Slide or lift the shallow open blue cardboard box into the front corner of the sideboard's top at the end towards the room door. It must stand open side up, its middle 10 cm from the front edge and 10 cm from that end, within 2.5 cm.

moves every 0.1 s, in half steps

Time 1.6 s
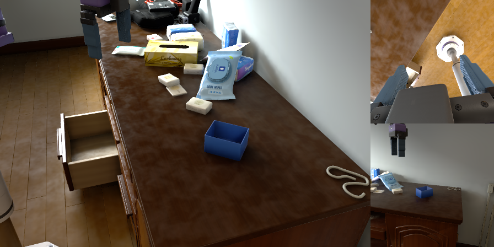C534 R460574430500600500455500411094e404481421

hold
R511506501
R528516503499500497500
R550528508498498495500
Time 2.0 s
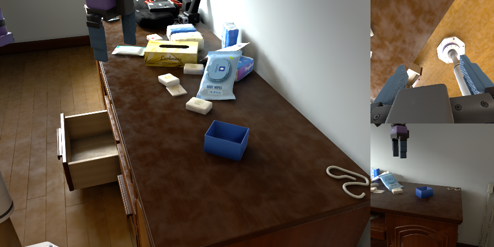C534 R464576430501600500455500411094e406482422

R571538510498498495500
R582544512497498494500
R585548511497498494500
R587548512497498492500
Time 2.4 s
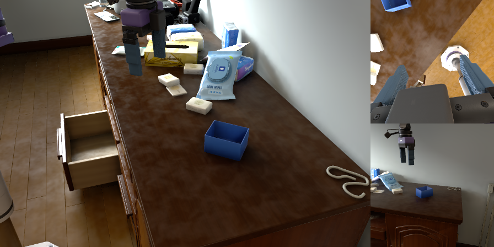C534 R482586433505600498456500410094e422490426

R588548513497498492500
R588548513497498489500
R588548513497498489500
R587550512496498491500
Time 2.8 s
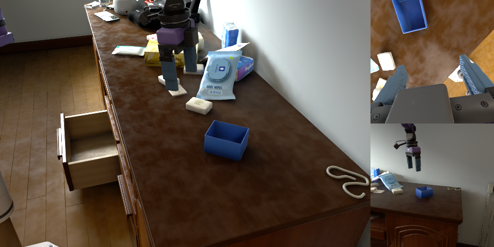C534 R502597436512599495458501409094e436503430

R583554510496498491500
R579560508498498490500
R576564506498498490500
R568570504497498492500
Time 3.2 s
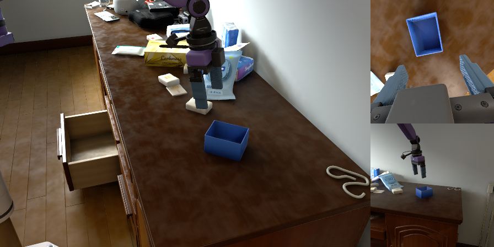C534 R518611437517598494459501409094e448521433

R560576502497498492500
R544570498497498494500
R526556498498498495500
R514534499
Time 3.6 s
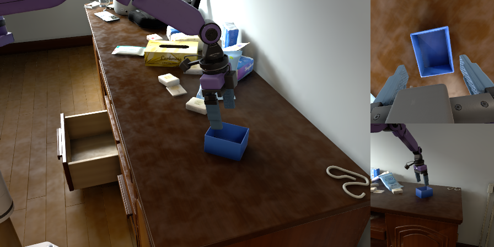C534 R526624437521597492460501408094e454539435

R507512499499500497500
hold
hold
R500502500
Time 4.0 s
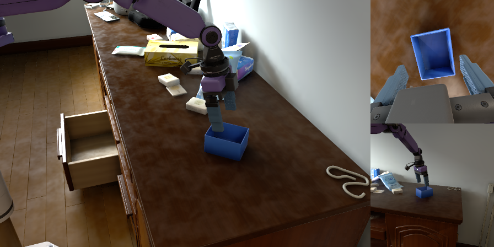C534 R527625437522597492460501408094e454540436

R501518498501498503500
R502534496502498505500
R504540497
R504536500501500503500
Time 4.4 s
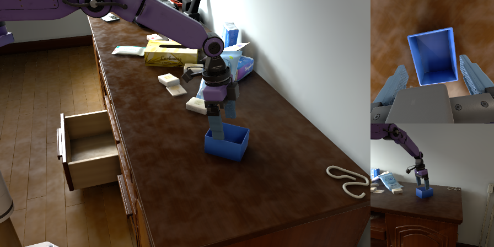C534 R528632436519598493461501408094e455548436

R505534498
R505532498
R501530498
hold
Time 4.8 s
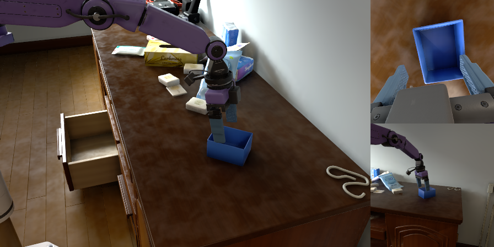C534 R528634436518598490460498408094e455555437

hold
R497510501
R495494502
R493474501
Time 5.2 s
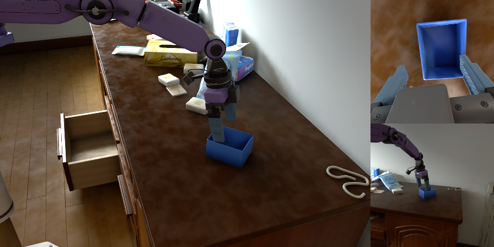C534 R527632436518598491461499408094e455552437

R493456496
R498462483
R501482476
R502496483
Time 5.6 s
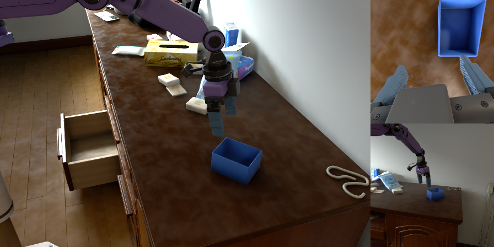C534 R527626433519598493461501408094e454543434

hold
hold
R503500481498508495500
R506500463497516492500
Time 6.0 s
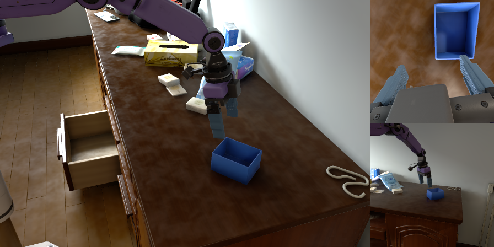C534 R528626430521597491457501410094e454543432

R506500445497520489500
R509504439495522488500
R512518447496518491500
R512532468498510495500
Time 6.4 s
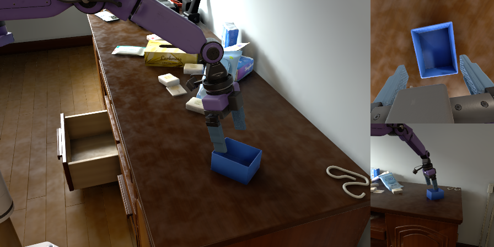C534 R530629418526595486445502416094e454543427

R511534483499504497500
R509530491
R509528496
R508526497
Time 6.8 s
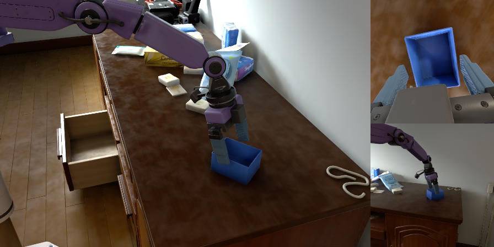C534 R532636416526595485444502417094e455554427

R505516498
hold
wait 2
R500500500500500500497
R500500500500500500496
